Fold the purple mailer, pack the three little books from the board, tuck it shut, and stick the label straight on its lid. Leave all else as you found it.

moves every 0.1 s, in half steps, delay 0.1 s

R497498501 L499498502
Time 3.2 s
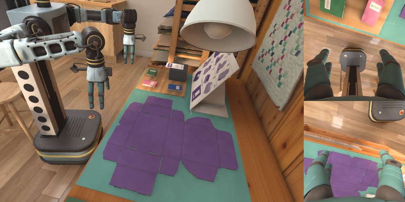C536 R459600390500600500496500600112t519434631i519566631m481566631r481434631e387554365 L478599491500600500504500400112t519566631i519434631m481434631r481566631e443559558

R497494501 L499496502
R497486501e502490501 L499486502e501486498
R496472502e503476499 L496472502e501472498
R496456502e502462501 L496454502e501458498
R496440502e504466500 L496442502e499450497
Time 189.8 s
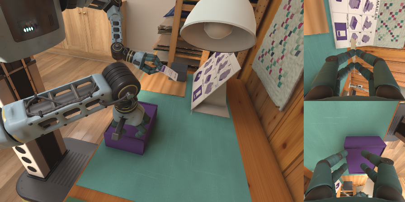C536 R495600348508594533403500525030t519477631i519523631m481523631r481477631e422558296 L518591442595523477522403494000t519508630i519497630m481495630r481506630e452535515

L448500377502502504500e574552414
L444502379501502506500
L442502380
L439502383501500506500
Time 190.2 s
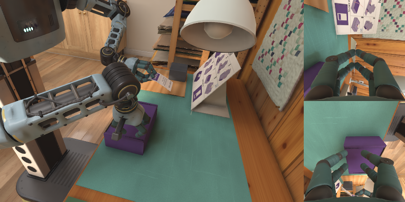C536 R495600348508594533403500525030t519477631i519523631m481523631r481477631e422558296 L509592421594526476525403493000t519508630i519497630m481495630r481506630e464544502

L437504386501500506500
L439506395501500506500
L439506402501500506500e515548391
L443508411501500506500
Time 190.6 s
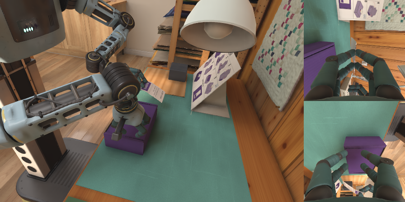C536 R495600348508594533403500525030t519477631i519523631m481523631r481477631e422558296 L499593401593529477528404493000t519508630i519497630m481495630r481506630e470555483

L446510418
L449514427500500504500
L452518434500500504500
L454522442501502506500
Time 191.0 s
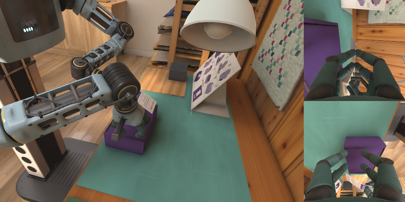C536 R495600348508594533403500525030t519477631i519523631m481523631r481477631e422558296 L490595386592531477530405492000t519508630i519497630m481495630r481506630e470562466

L459522450501502506500
L471516467i500515492r500482490
L484508485
hold
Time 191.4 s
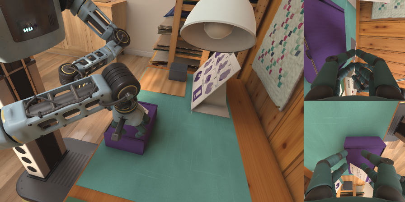C536 R495600348509594533403500525030t519477631i519523631m481523631r481477631e422558296 L483598377591534477533406492000t519508630i519497630m481495630r481506630e467567456

hold
hold
hold
hold
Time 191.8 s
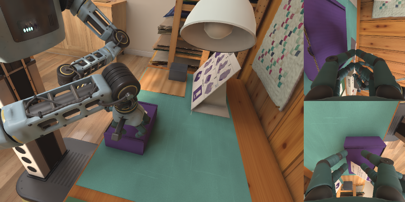C536 R495600348509594533403500525030t519477631i519523631m481523631r481477631e422558296 L482599376591534477533406492000t519508630i519497630m481495630r481506630e467567456

L500500504
L501500506
hold
hold
hold
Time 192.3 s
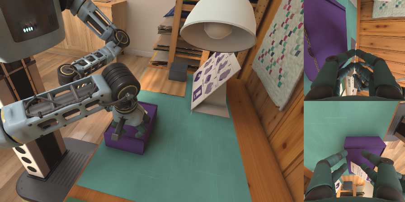C536 R495600348509594533403500525030t519477631i519523631m481523631r481477631e422558296 L482599377591534477533406492000t519508630i519497630m481495630r481506630e467567456

R507498512494500501500t500501500i500499500m500499500r500501500 L502510501497498501500
R515498521488500504500t500506498i500493498m500493498r500508498 L503522502
R520498532482500505500t500505500i500496500m500496500r500504500 L503530502496498502500
R521498537482500505500t500505500i500496500m500496500r500504500 L503532502495500504500
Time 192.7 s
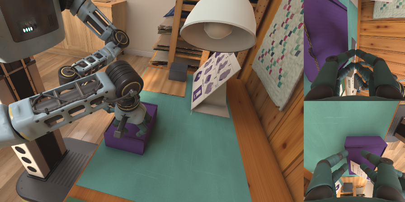C536 R496600349507595530403500525024t519480631i519520630m481520630r481480630e424558297 L483601377591534477534406493000t519508630i519497630m481495630r481506630e466567456

R519496541482500503500t500503501i500497501m500497501r500503501 L499530502495500508500
R515498543482500503500t500501500i500499500m500498500r500502500 L495526504497500512500
R512500548480500501500t500508497i500488496m500488496r500513496 L491524504501500517500
R509504553479502503500t500504499i500495499m500495499r500505499 L488522504505500522500
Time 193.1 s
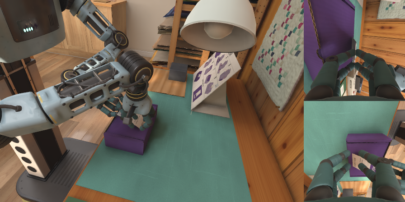C536 R499600356504598519403500525017t519484631i519517631m481517631r481483631e432557304 L483606377589538477538408495000t519508630i519497630m481495630r481506630e465569457

R508510562477502502500t500509497i500488496m500488496r500512496 L491522504507500526500
R505516567477500502500t500496501i500504502m500504502r500495502 L493522503508500529500
R504524564478500500500 L497520501508500531500
R502528556483500501500t500494502 L500518500507500530500
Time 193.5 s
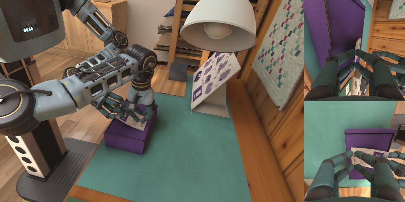C536 R501603366502600506403501525006t519488629i519510629m481510629r481490629e440556313 L482611377582553479552415491000t519508630i519497630m481495630r481506630e465569458

R500532538488500500500 L500512500505500522500
R496534521 L500508500
R493538507 L500502500502500504500
R491540504
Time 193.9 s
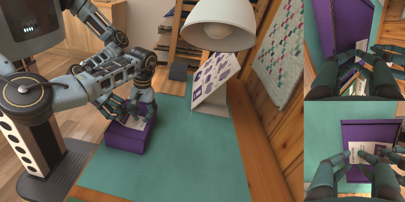C536 R501608372502600499403502525015t519484631i519515631m481515631r481485631e443556321 L482613377575563480562422489000t519508630i519497630m481495630r481506630e465569459

R492536502
R494530501 Lr500481489
R497524501
R497518501 L497500501
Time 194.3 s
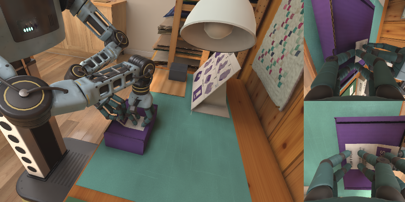C536 R500614372502600499403502525015t519484631i519515631m481515631r481485631e442559322 L482613377575563481562422489000t519508630i519497630m481495630r481506630e465569459

R498516499
Rm500501501
Ri500501501 L500500500
hold
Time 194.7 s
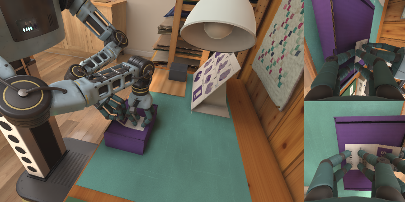C536 R500615372503600499403503525015t519484631i519515631m481515631r481485631e442559322 L481613377575563481562422489000t519508630i519497630m481495630r481506630e465569459

Rr500499501
Rt500500501m500501501
Rm500502501
hold
Ri500501501
hold
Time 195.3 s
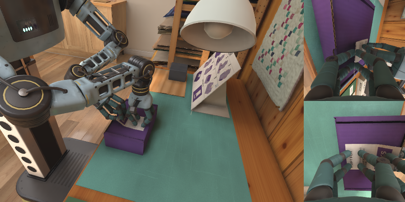C536 R500615372503600499403503525015t519485631i519515631m481515631r481485631e442559322 L482613377575563481562422489000t519508630i519497630m481495630r481506630e465569459

Rr500498501
hold
Rm500502501
Rt500499501 L499500497
Rr500497501 L499498497t500495498i500507497m500507497r500490495
L499496497503502499500t500501500i500501500m500500501r500501500
L498492499t500502500i500498500m500498500r500502500
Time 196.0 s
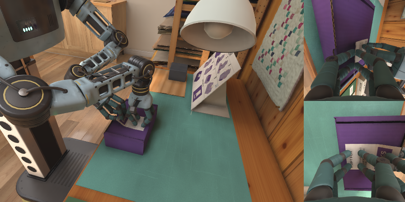C536 R500615372503600499403503525015t519485631i519515631m481515631r481485631e442559322 L482613377575563481562422489000t519508630i519496630m481495630r481506630e465569459

L500492500503504499500t500504500i500496500m500496500r500504500
Rm500502502 L500492500503504499500t500501500i500498500m500499500r500500499
Rt500498501 L500494500t500502500i500497500m500497500r500502500
Rr500496502 L500494500503502499500t500505500i500489500m500492500r500507500
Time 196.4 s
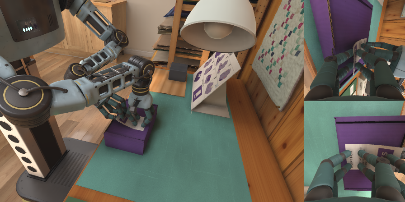C536 R500615372503600499403503525015t519485631i519515631m481515631r481485631e442559322 L481612377575563480561422487002t519511630i519494631m481492630r481510630e465568459

Ri500502501 L498494499503502499500t500505501i500486500m500491500
Rr500497501 Lt500505501i500487500
Li500490499
Lr500502500
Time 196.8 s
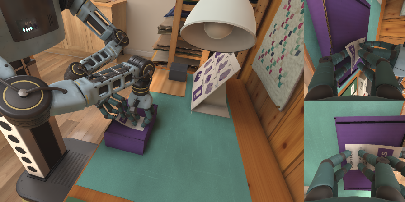C536 R500615372503600500403503525015t519485631i519515631m481515631r481485631e442559322 L482611377575563480561422485017t519516631i519482631m481485631r481516630e466568459

Rm500503501r500496501 L493500503
L491500504m500499500
Rt500498500 Li500498500
L489500502
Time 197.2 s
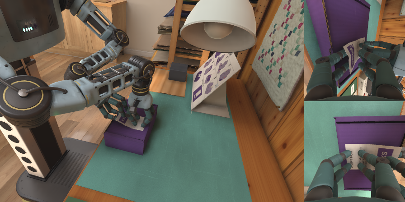C536 R500615372503600500403503525015t519485631i519516631m481515631r481485631e442559322 L482611377575562480561422484022t519517631i519479630m481483631r481517630e466568459

Rt499497500 L492498502i500503500
L492500502i500505500
L492500502
Rt500499501 L488500504t500501500
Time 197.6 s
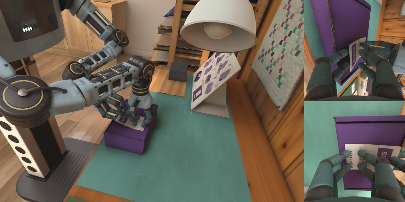C536 R500615372503600500403503525016t518484631i519515631m481515631r481484631e442559322 L480611377575563480561422484022t519517631i519479630m481482631r481517631e466568459

L481498504501500503500
L476496508502500504500t500502500i500499500m500499500r500502500e501498498
L473490516501500506500t500501500
L482482536t500502500i500497500m500497500r500503500
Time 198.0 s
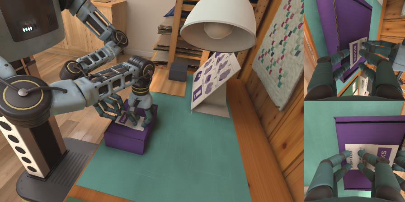C536 R500615372503600499403503525016t518484631i519515631m481515631r481484631e442559322 L477611378574564480562423484020t519518631i519482630m481482631r481518631e465569459

Rt501500501 L500476564
Rm500504501 L521474587499500497500t500503500i500497500m500497500r500503500
Ri500502501 L538480600500498493500
L554488601499498487500t500502500m500498500
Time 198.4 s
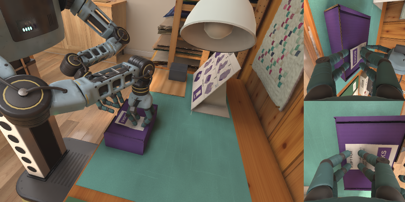C536 R500615372503600499403503524016t518484631i519516631m481516631r481484631e442559322 L476607387574565480563424484025t519520631i519479630m481480631r481521631e467566468

Rt501499500m500503501 L569496601497498482500r500501500
Rr500497501 L582500598495500478500t500502500i500498500m500498500r500502500
L591500596493500474500
L596502595494500472500t500503500i500497500m500497500r500503500
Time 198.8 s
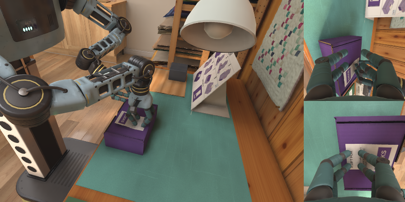C536 R500615372503600499403503524016t519484631i519516631m481516631r481484631e442559322 L487605405579557479556418486029t519523631i519478630m481478631r481522631e466558487

L597506590494500472500
L599514587496500473500t500503500i500497500m500496500r500503500
Rr500498501 L599522582495500475500
L583522567495500478500
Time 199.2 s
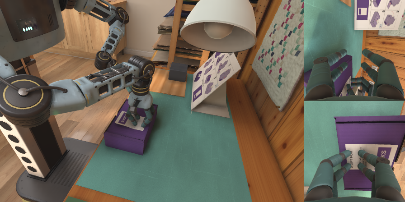C536 R500615372503600499403503525016t519484631i519516631m481516631r481484631e442559322 L504606420587543477542410489035t519526631i519475631m481475631r481525631e461549501

L551514540
hold
hold
Rt500500501
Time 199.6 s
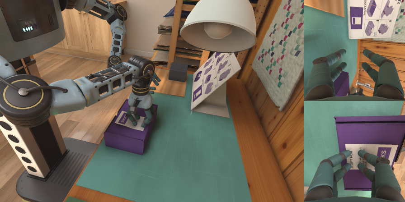C536 R500615372503600499403503525016t519484631i519516631m481516631r481484631e442559322 L515609429591534476533406491037t519527631i519474631m481473631r481526631e459547505

hold
Rt499500500
hold
Ri500501500 L499502497
Le508496495
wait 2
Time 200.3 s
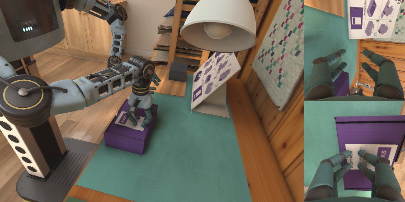C536 R500615372503600499403503525015t518485631i519516631m481516631r481484631e442559322 L515609429591534476533406491037t519527631i519473631m481473631r481526631e459548505

Rt500499501i500501501
Rr500499502
R497512501t500497501i500503501m500504502r500496502
R497500501t500496501m500505502
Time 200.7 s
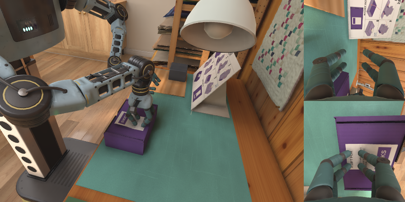C536 R501615372503600499403503525015t518485631i519516631m481516631r481484631e442559322 L515609429591534476533406491037t519527631i519473631m481473631r481527631e460547504

R494488498t500494500i500505500m500507501r500494501
R478484490i500505501r500493501
R462486485500502500500t500498500i500502500r500496500
R462498485t500501500i500499500m500499499r500500499
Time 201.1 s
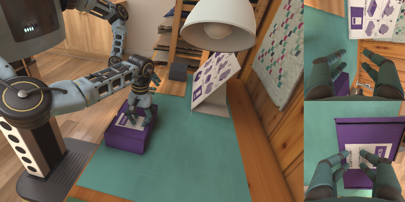C536 R499613372503600499403503525025t518479631i519520632m481522632r481479632e441559321 L515609429591534476533406491037t519527631i519473631m481473631r481527631e460547504

R478512490m500497499r500502499
R492520497
R498520499
R500514500
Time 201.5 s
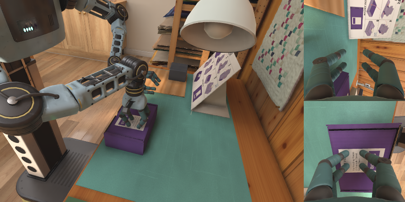C536 R495615370503600499403503526023t518481631i519519631m481520631r481480631e439560318 L515609429591534476533406491037t519527631i519473631m481473631r481527631e460547504

R498510499r500501500
R498498499m500499500
R493488500
R464484508m500499500
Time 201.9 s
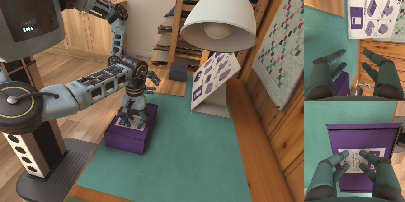C536 R495615370503600499403503526022t518481631i519519631m481519631r481480631e439560318 L515609429591534476533406491037t519527631i519473631m481473631r481527631e460547504

R434486515
R435500516
R460512507
R486520503
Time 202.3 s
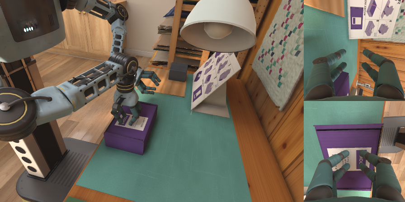C536 R487613373503600499403503526022t518481631i519519631m481519631r481481631e436562315 L515609429591534476533406491037t519527631i519473631m481473631r481527631e460547504

R498520499
R500514500
R498508499
R498498499
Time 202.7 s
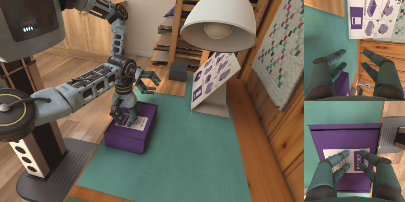C536 R486615373503600499403503526022t518481631i519519631m481519631r481481631e435563315 L515609429591534476533406491037t519527631i519473631m481473631r481527631e460547504

R501486503
R505482522m500501500r500499500
R508484543
R506498539
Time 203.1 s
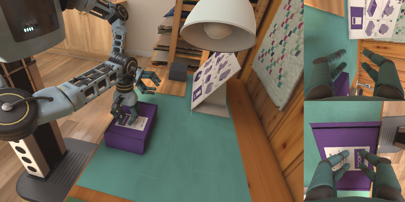C536 R487613375502600499403502525022t518481631i519519631m481519631r481481631e436562316 L515609428591534476533406491037t519527631i519473631m481473631r481527631e460547504

R504512524
R500518507
R498520499r500501500
hold
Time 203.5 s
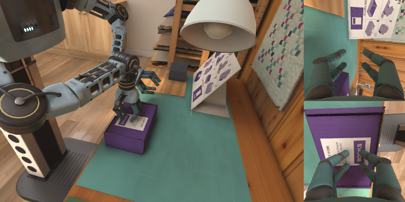C536 R488615379502600499403503525022t518481631i519519631m481520631r481481631e438563320 L515609429591534476533406491037t519527631i519473631m481473631r481527631e460547504

R497510498
hold
Rm500499500
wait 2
R497488498i500501500
R497466498
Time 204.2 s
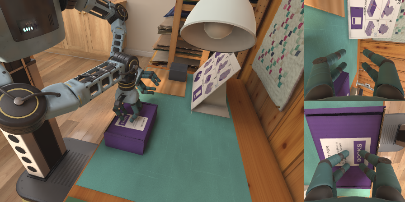C536 R488615379503600499403503525022t518481631i519519631m481519631r481480631e438563320 L515609429591534476533406491037t519527631i519473631m481473631r481527631e460547504

R498446496
R496442495t500499500i500501500m500501500r500499500
R493446488503500499500
R490452479504500500500t500498500i500502500m500503500r500497500
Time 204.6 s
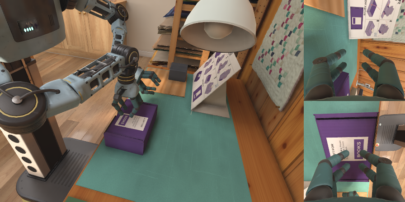C536 R488607378503600499403503525023t518480631i519520631m481519631r481481631e439561319 L515609429591534476533406491037t519527631i519473631m481473631r481527631e460547504

R487456465508502498500t500498500
R481458452510502499500t500496500i500504500m500505500r500496500
R477460440514504497500
R471462430515504498500t500495500i500505500m500505500r500495500
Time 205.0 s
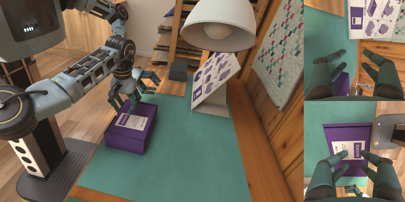C536 R485599373504600504404503527029t518477631i519522631m481522631r481478631e437559313 L515609429591534476533406491037t519527631i519473631m481473631r481527631e460547504

R467466417518504497500t500496500i500505500m500504500r500495500
R462470407519504496500t500495500i500505500m500505500r500495500
R458474395522506495500t500495500i500506500m500506500r500494500
R454478385525506495500t500495500i500505500m500505500r500495500
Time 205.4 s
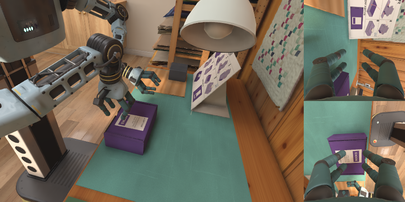C536 R480594359507599515404502529040t518472631i519528631m481527631r481472631e426558299 L515609428591534476533406491037t519527631i519473631m481473631r481527631e460547504

R452482379527506496500t500493500i500507500m500507500r500493500
R454488383527506496500
R466492416518504497500
R483496456
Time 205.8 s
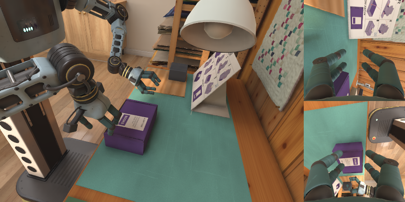C536 R472591339511595530406500533053t518465631i519534631m481534631r481466631e405551284 L515609428591534476533406491037t519527631i519473631m481473631r481527631e460547504

hold
hold
hold
hold
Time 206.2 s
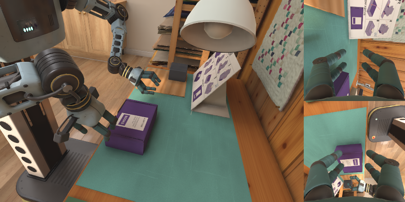C536 R471590336511594532406500534055t518464631i519535631m481535631r481465631e399547281 L515609428591534476533406491037t519527631i519473631m481473631r481527631e460547504

hold
hold
hold
hold
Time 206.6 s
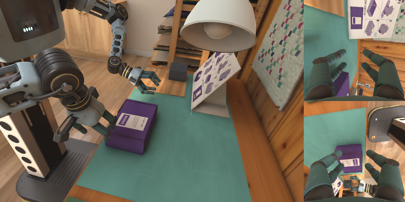C536 R471590336511594532406500534055t518464631i519535631m481535631r481465631e399547281 L515609428591534476533406491037t519527631i519473631m481473631r481527631e460547504

hold
hold
hold
hold
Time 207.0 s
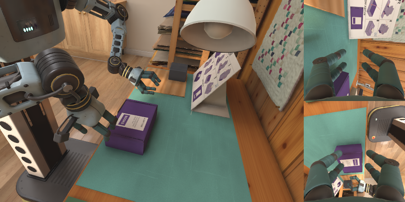C536 R471590336511594532406500534055t518464631i519535631m481535631r481465631e399547281 L515609428591534476533406491037t519527631i519473631m481473631r481527631e460547504

done
